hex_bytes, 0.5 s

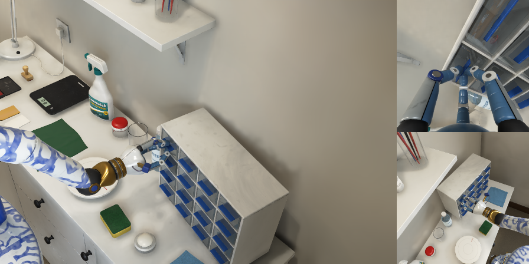R -21 959 929, 79 0 61, 0 100 -1, 2, tips 0 -8 146, 5 6 146, -9 7 144. Camera 1222, 6 69 72, 100 -8 0

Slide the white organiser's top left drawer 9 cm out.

7FB805754800800800FFF8008117F97F07F57FA800800800
